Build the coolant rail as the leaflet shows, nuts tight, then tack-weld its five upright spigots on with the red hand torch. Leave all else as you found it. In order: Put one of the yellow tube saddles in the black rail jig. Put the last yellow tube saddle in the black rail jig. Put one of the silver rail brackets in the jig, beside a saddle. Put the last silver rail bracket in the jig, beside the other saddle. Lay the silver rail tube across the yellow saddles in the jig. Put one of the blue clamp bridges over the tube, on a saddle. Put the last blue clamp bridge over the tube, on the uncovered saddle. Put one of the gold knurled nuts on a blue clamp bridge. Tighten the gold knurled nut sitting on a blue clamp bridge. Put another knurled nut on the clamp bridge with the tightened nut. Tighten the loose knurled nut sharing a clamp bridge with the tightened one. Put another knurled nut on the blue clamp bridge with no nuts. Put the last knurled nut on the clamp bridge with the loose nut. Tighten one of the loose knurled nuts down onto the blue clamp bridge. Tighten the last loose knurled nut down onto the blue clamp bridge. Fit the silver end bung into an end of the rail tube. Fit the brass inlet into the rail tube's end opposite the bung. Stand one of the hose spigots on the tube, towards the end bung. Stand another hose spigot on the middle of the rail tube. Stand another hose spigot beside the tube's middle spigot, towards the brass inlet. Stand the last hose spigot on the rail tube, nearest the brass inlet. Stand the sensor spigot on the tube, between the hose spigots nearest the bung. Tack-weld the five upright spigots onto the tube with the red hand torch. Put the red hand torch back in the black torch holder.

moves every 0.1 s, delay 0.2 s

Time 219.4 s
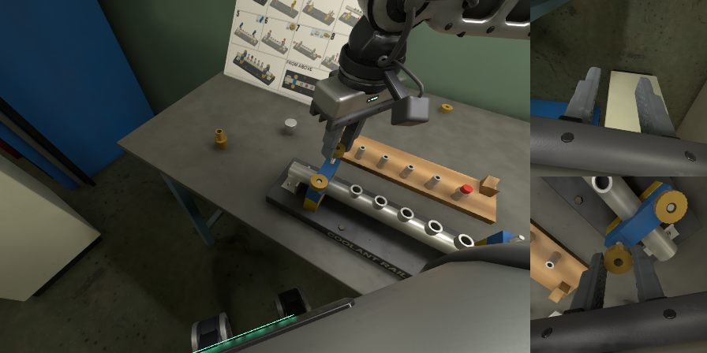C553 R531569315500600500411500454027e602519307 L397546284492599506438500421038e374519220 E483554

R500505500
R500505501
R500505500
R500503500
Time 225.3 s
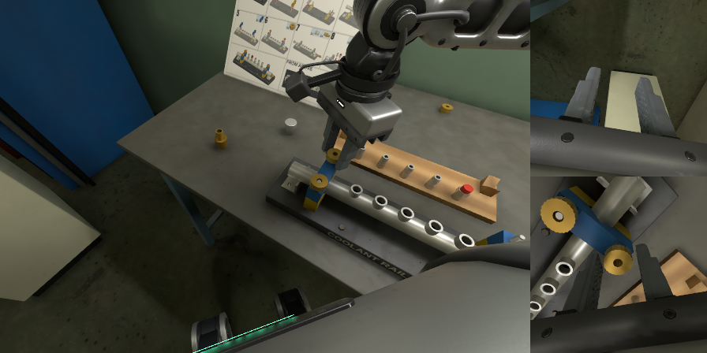C553 R531573315500600500454500589036e603519307 L397546284492599506438500421038e374519220 E483554

R500500500500444500500e500501500
R500500500500444500500
R500500500500444500500
R500501500499444500500
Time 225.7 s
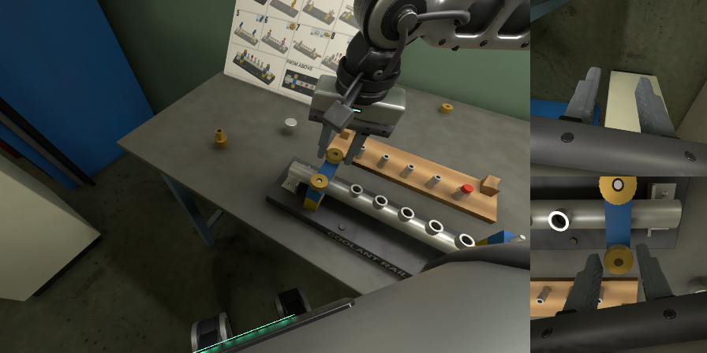C553 R531573315500600500406500534036e603519307 L397546284492599506438500421038e374519220 E483554

R500500500499444500500e498500501
R500500500500444500500
R500500500500444500500
R500500500500453500500
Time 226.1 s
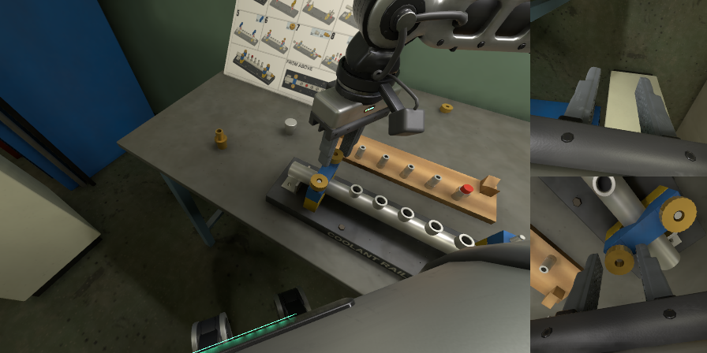C553 R531573315500600500419500441036e603520307 L397546284492599506438500421038e374519220 E483554

R499500500500475500500
R500500500500493500464
hold
hold
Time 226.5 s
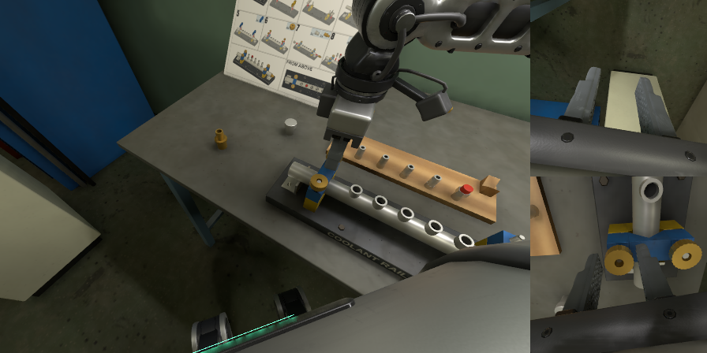C553 R531573315500600500461500408036e603521307 L397546284492599506438500421038e374519220 E483554

hold
R500500501501510500500e501495499
R500500501501532500500
R500500501500549500500
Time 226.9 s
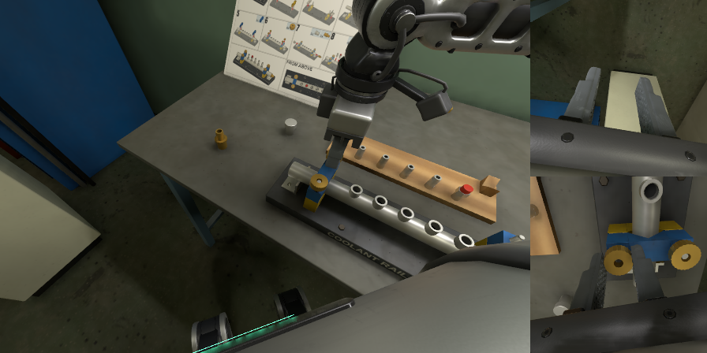C553 R531573315500600500460500409027e603522307 L397546284492599506438500421038e374519220 E483554

R500500501500555500500
R500500501500556500500
R500500501500556500500e500496499
R500500501500556499500
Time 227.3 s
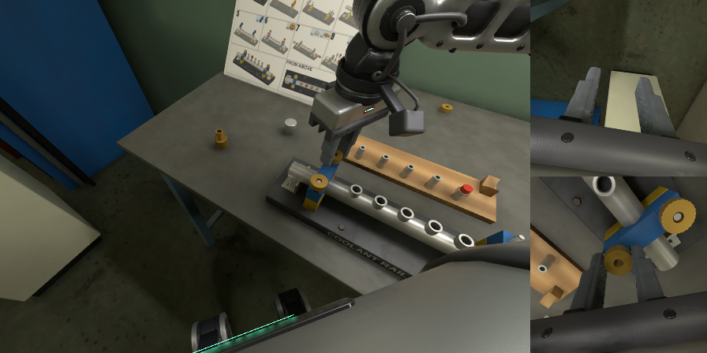C553 R531573315500600500409500459027e603521307 L397546284492599506438500421038e373519220 E483554

R500500501500556499500
R500500501500557500500
R500500501501557500500e500496499
R500500501501556499500
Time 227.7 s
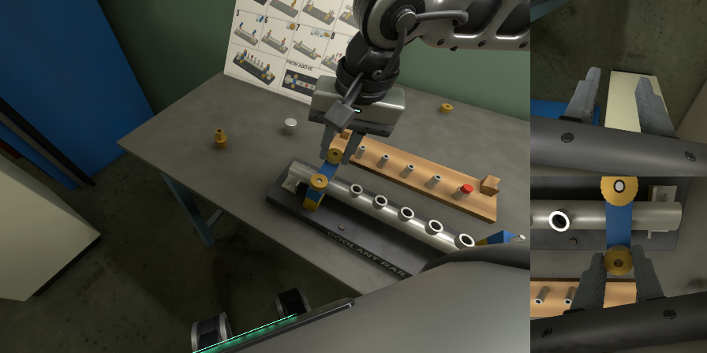C553 R531573315500600499409500542027e603520307 L397546284492599506438500421038e373519220 E483554

R500500501500556499500
R500500501500556500500
R500500501500556500500e501496499
R500500501500556500500
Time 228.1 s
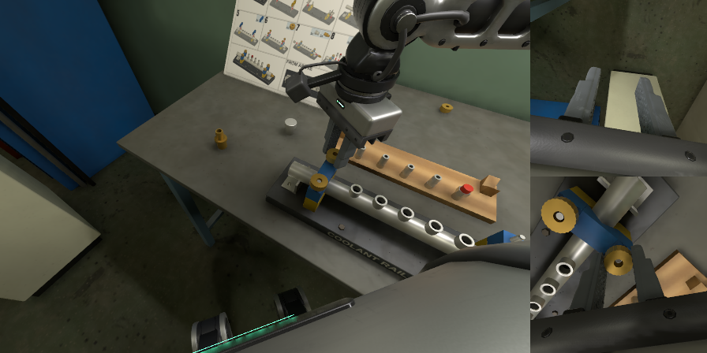C553 R531573315500600500463500593027e603519307 L397546284492599506438500421038e373519220 E483554

R500500501500556500500
R500500501500556500500
R500500501500556500500e498497500
R500500501500556500500
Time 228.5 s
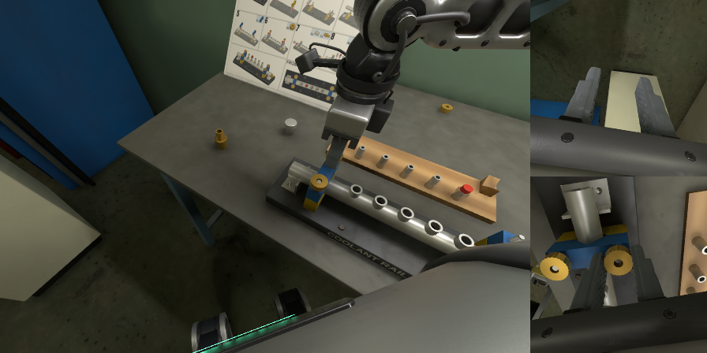C553 R531573315500600500546500589027e603518306 L397546284492599506438500421038e374519220 E483554

R500500501500556500500
R500500501500557500500e498496500
R500500501500557500500
R500500501500556500500
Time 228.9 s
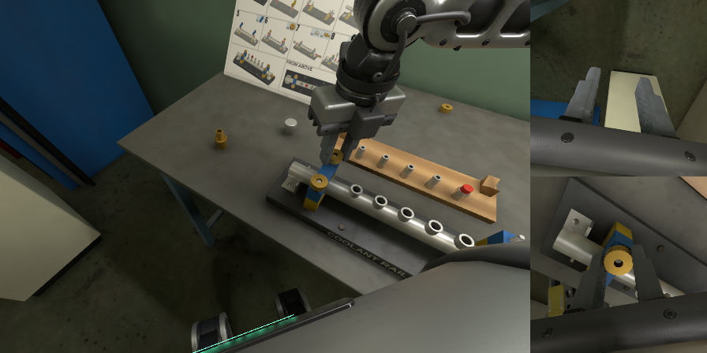C553 R531573315500600500599500512027e603517306 L397546284492599506438500421038e374519220 E483554

R500500501500556500500e498497500
R500500501500556500500
R500500501500556500500
R500500501500547500500
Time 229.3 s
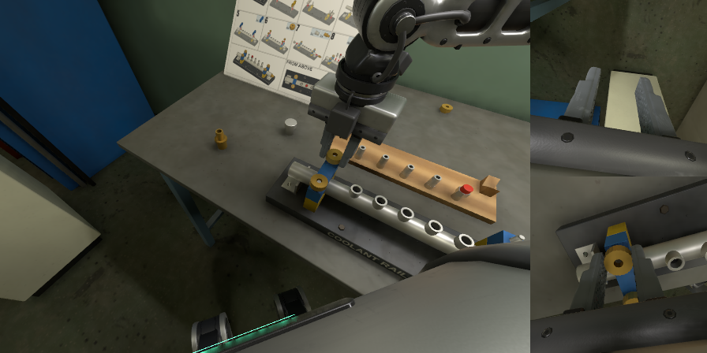C553 R531573315500600500580500440027e603516306 L397546284492599506438500421038e374519220 E483554

R500500501500525500500
hold
R500500501500501500500
Re501496499
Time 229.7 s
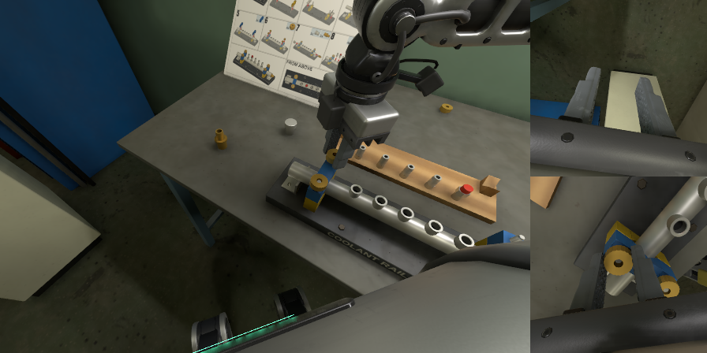C553 R531573315500600500528500404027e603516306 L397546284492599506438500421038e374519220 E483554

hold
hold
hold
R500500501500499500510
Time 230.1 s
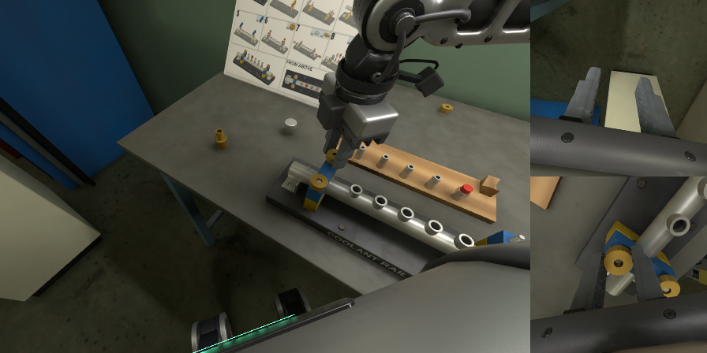C553 R531573315500600500527500404027e603515306 L397546284492599506438500421038e374519220 E483554

hold
hold
hold
R501500500500491500500
R501500500500469500500
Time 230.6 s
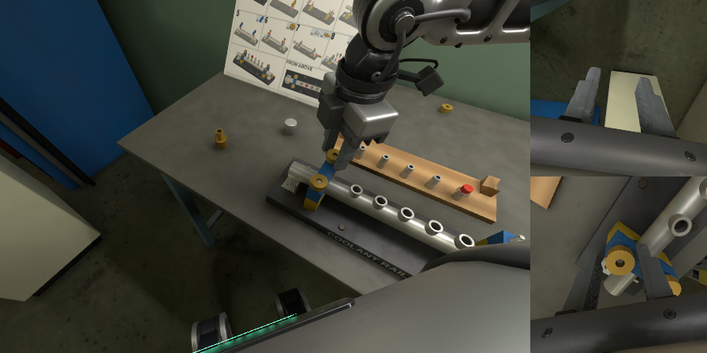C553 R531573315500600500528500404037e603515306 L397546284492599506438500421038e374519220 E483554

R500500499500451500500
R500500500500445500500
R500499500500444500500e500500500
R500499500500444500500
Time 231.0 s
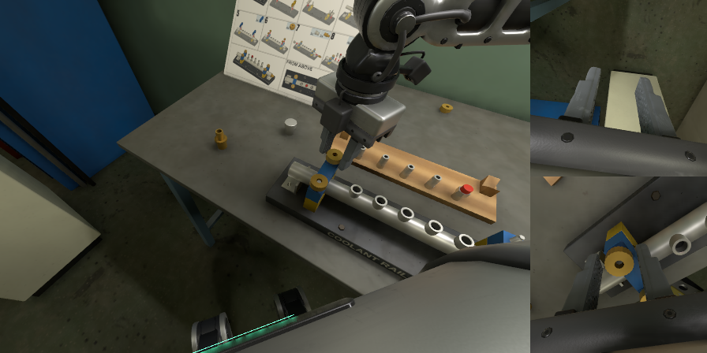C553 R531573315500600500565500424037e603516306 L397546284492599506438500421038e374519220 E483554

R500500500500444500500
R500501500500444500500
R500500500500444500500e500500500
R500499500500443500500
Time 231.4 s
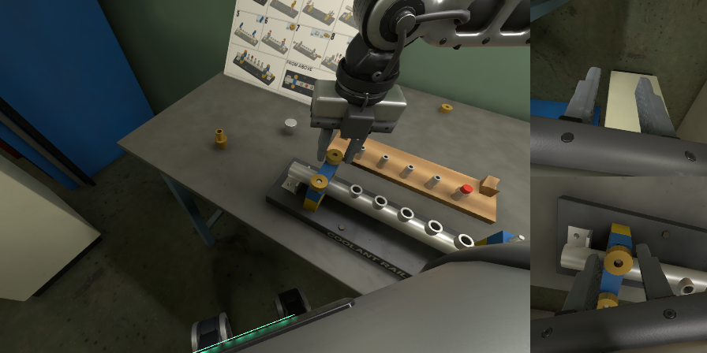C553 R531573315500600500600500499037e603517306 L397546284492599506438500421038e374519220 E483554

R500500500500443500500
R500501500500444500500
R500500500500444501500e500500499
R500500500500444500500
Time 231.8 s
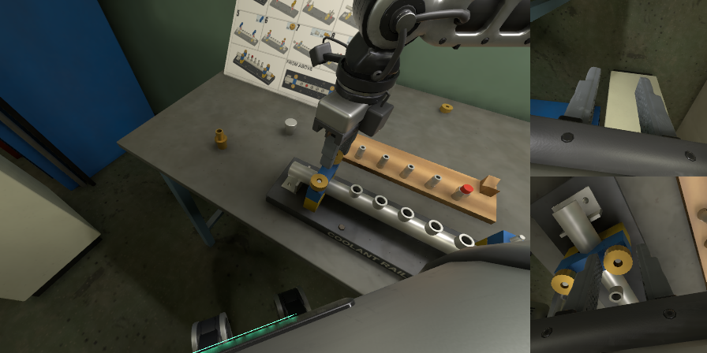C553 R531573315500600500565500576037e603518306 L397546284492599506438500421038e374519220 E483554

R500500500500444500500
R500500500499444500500
R500500500500444500500e500500500
R500500500500444500500
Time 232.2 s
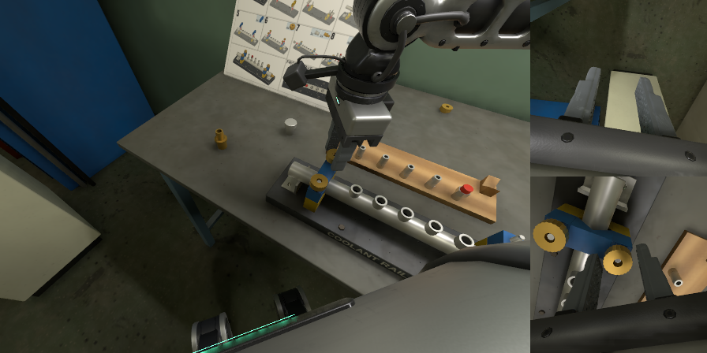C553 R531573315500600500484500599037e603518307 L397546284492599506438500421038e374519220 E483554

R500500500500444500500
R500500500500444500500
R500500500500444500500e500500500
R500500500500444500500
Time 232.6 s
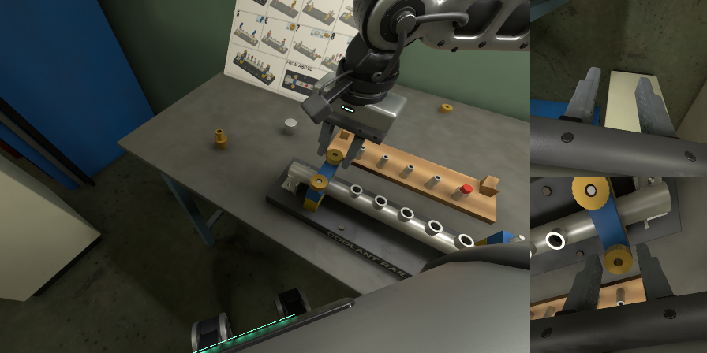C553 R531573315500600500415500553037e603519307 L397546284492599506438500421038e374519220 E483554

R500500500500444500500
R500500500500444500500
R500500500500444500500e499499500
R500500500500444500500
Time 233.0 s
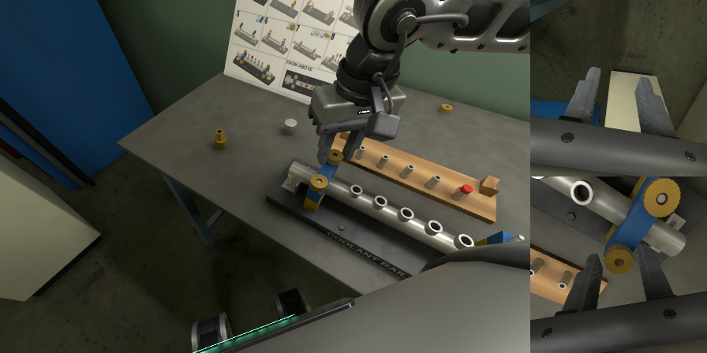C553 R531573315500600500405500470037e603520307 L397546284492599506438500421038e374519220 E483554

R499500500500452500500
R500500500500475500500
R500500500500493500463
R500500500
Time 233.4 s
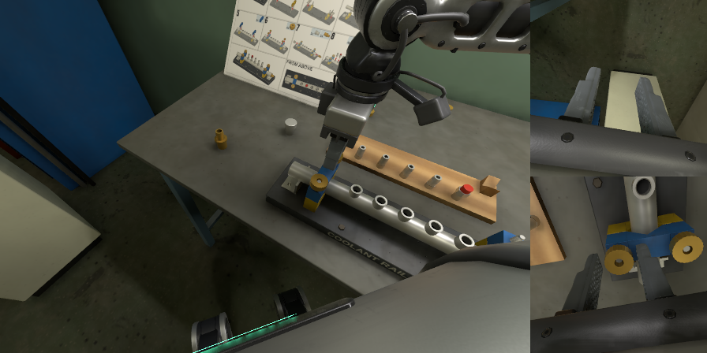C553 R531573315500600500457500410037e603521307 L397546284492599506438500421038e374519220 E483554

hold
hold
R500500501500509499500
R500500501500531499500
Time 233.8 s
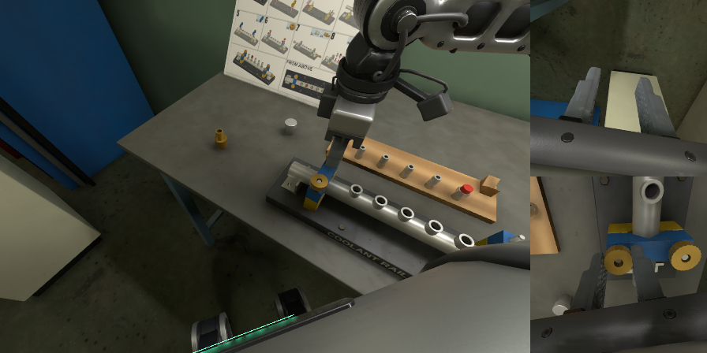C553 R531573315500600500462500407027e603521307 L397546284492599506438500421038e374519220 E483554

R500500501500549500500
R500500501500556500500e501496499
R500500501500557500500
R500500501500557500500
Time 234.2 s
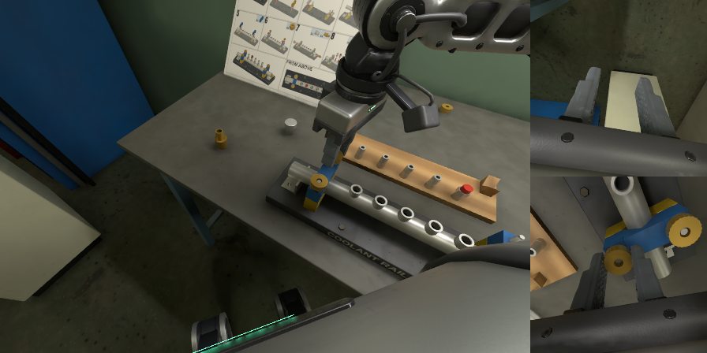C553 R531573315500600500421500439026e603521307 L397546284492599506438500421038e374519220 E483554

R500500501500557500500
R500500501500557499500e500496500
R500500501500557499500
R500500501500557500500
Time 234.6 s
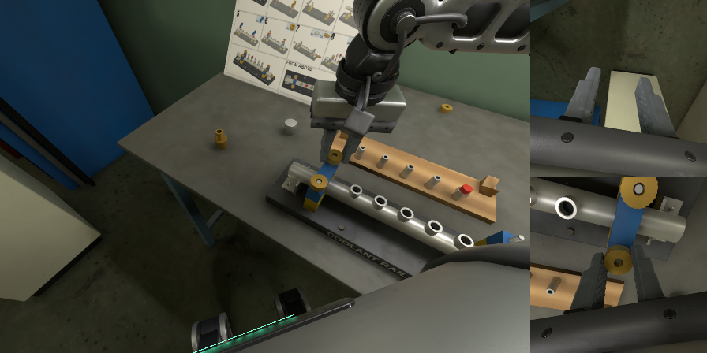C553 R531573315500600500402500520026e603520307 L397546284492599506438500421038e373519220 E483554

R500500501500557500500
R500500501500557499500e501496500
R500500501500557499500
R500500501500556500500
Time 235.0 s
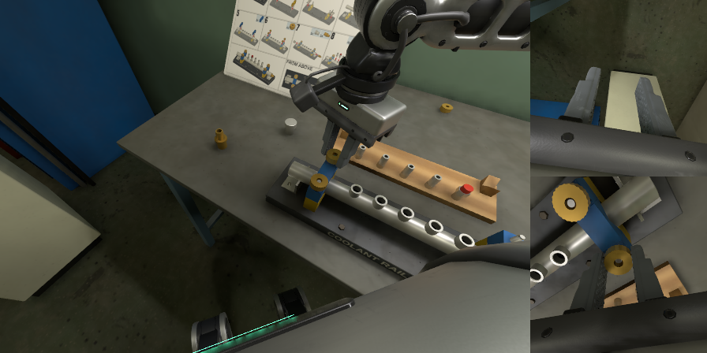C553 R531573315500600500452500588026e603519307 L397546284492599506438500421038e374519220 E483554

R500500501500556500500
R500500501500557500500e501496499
R500500501500557500500
R500500501500557500500
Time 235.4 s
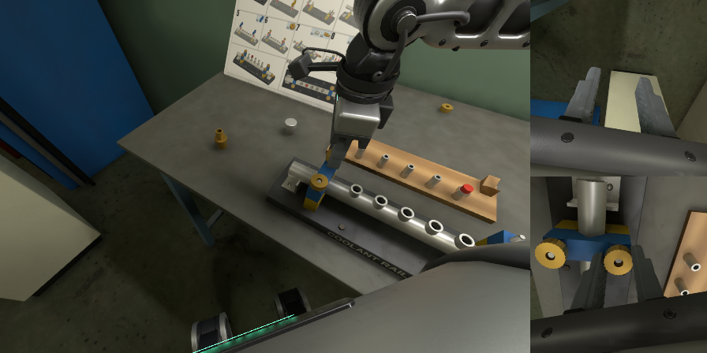C553 R531573315500600500535500594026e603518307 L397546284492599506438500421038e374519220 E483554

R500500501500557500500
R500500501500557500500e498496500
R500500501500557500500
R500500501500557500500
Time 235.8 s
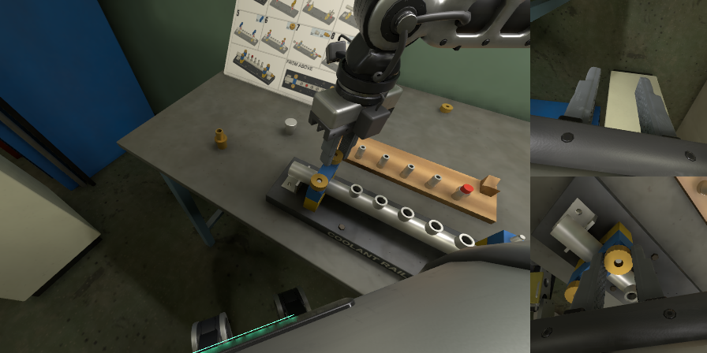C553 R531573315500600500594500535026e603518306 L397546284492599506438500421038e374519220 E483554

R500500501500557500500e498496500
R500500501500557500500
R500500501500556500500
R500500501500556500500
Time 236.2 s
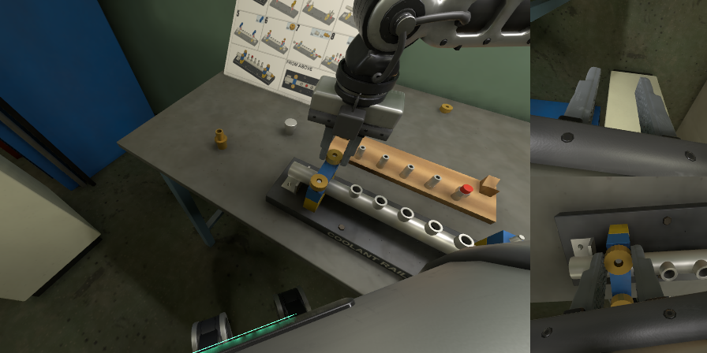C553 R531573315500600500587500451026e603516306 L397546284492599506438500421038e374519220 E483554

R500500501500548500500e498497500
R500500501500526500500
R500500501500508500500
hold
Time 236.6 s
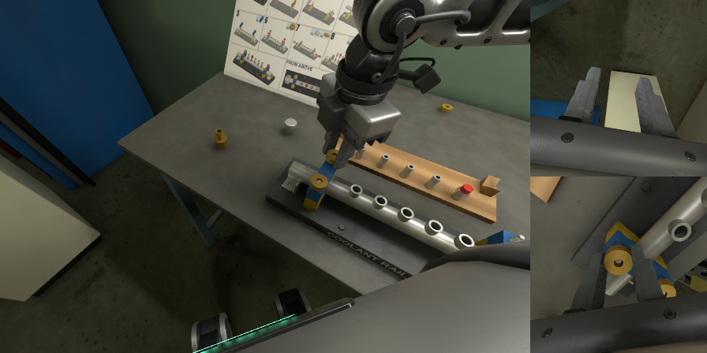C553 R531573315500600500536500407026e603515306 L397546284492599506438500421038e374519220 E483554

hold
R500500501500500500510
hold
hold
hold
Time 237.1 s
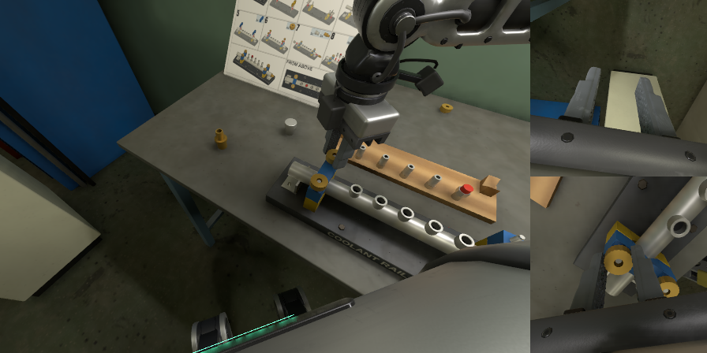C553 R531573315500600500529500404035e603515306 L397546284492599506438500421038e374519220 E483554

R500500500499491500500
R500500500499469500500
R500500500500452500500
R501500500500446500500e500501500
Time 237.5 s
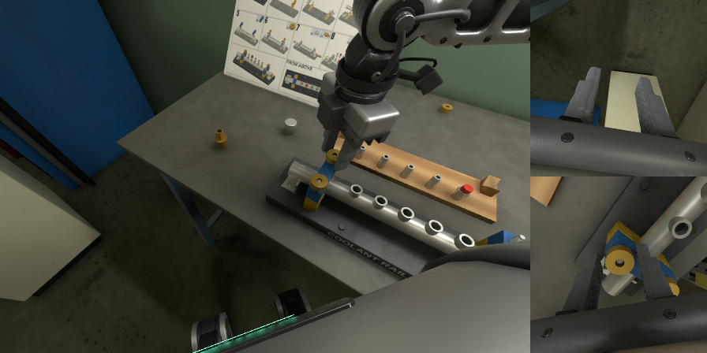C553 R531573315500600500535500406036e603515306 L397546284492599506438500421038e374519220 E483554

R501500499500444500500
R500500500500444501500
R500501500500444500500e501500500
R500500500500444500500
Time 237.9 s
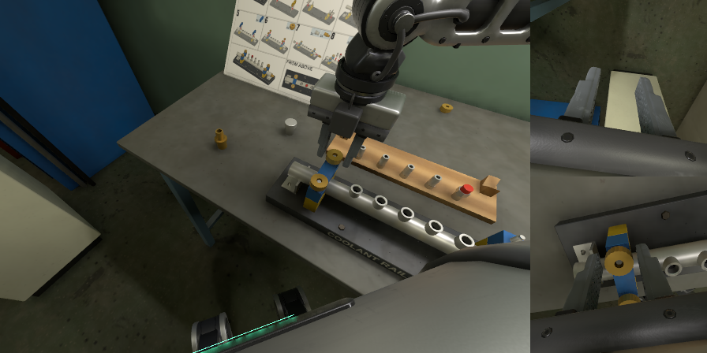C553 R531573315500600500591500459036e603516306 L397546284492599506438500421038e374519220 E483554

R500499500500444500500
R500500500500444500500
R500501500500444501500e501501499
R500500500500444501500
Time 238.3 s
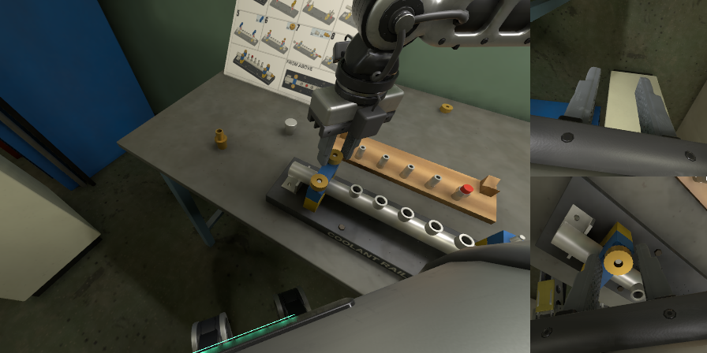C553 R531573315500600500591500542036e603517306 L397546284492599506438500421038e374519220 E483554

R500499500500444500500
R500500500500444500500
R500501500500444500500e501501500
R500500500500444500500
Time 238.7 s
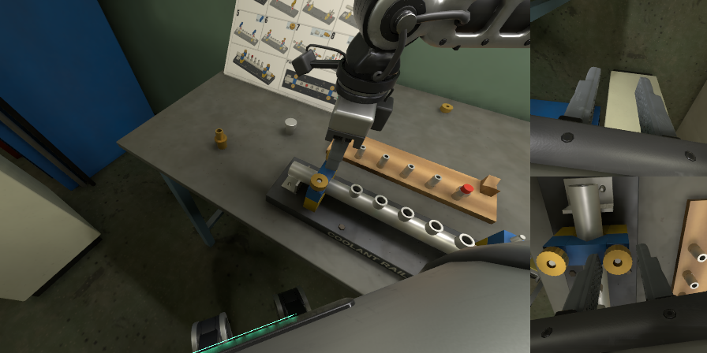C553 R531573315500600500527500596036e603518306 L397546284492599506438500421038e374519220 E483554

R500500500500444500500
R500500500500444500500
R500500500500444500500e500500500
R500500500500444500500
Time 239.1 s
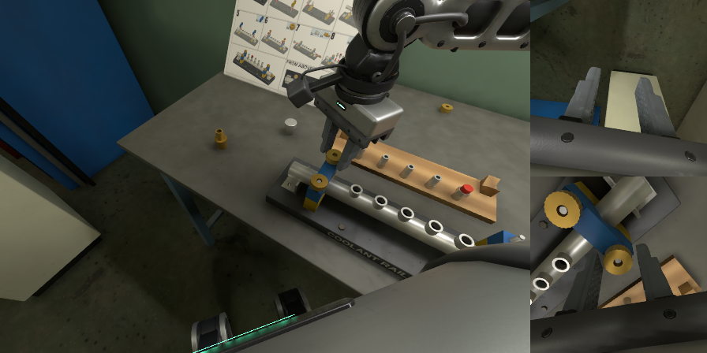C553 R531573315500600500445500583036e603519307 L397546284492599506438500421038e374519220 E483554

R500500500500444500500
R500500500499444500500
R500500500499444500500e500499500
R500500500500444500500
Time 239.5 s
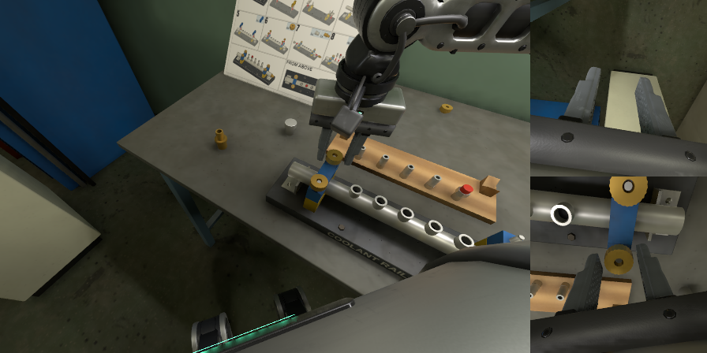C553 R531573315500600500401500512036e603520307 L397546284492599506438500421038e374519220 E483554

R499500500500445500500
R500500500500445500500
R500500501500453500500
R500500500500475500500
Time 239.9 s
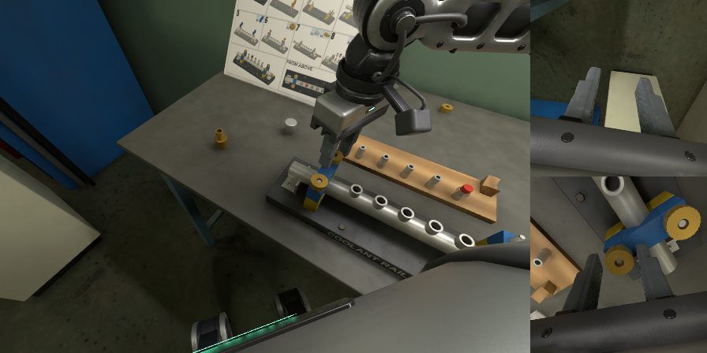C553 R531573315500600500419500441036e603521307 L397546284492599506438500421038e374519220 E483554

R500500500500493500464
hold
hold
hold
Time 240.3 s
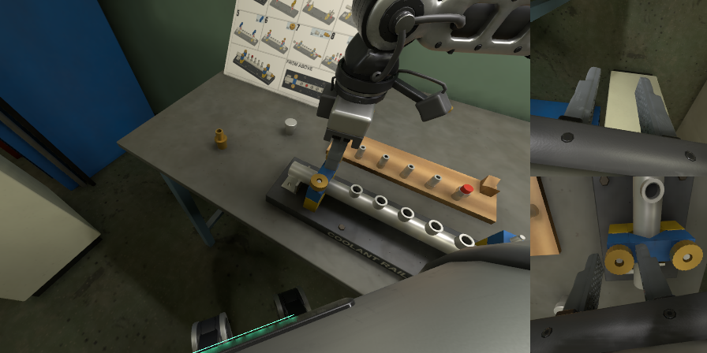C553 R531573315500600500461500408036e603522307 L397546284492599506438500421038e374519220 E483554

R500500501500509500500e501495499
R501500501500531500500
R501500501500549500500
R501500501500556500500
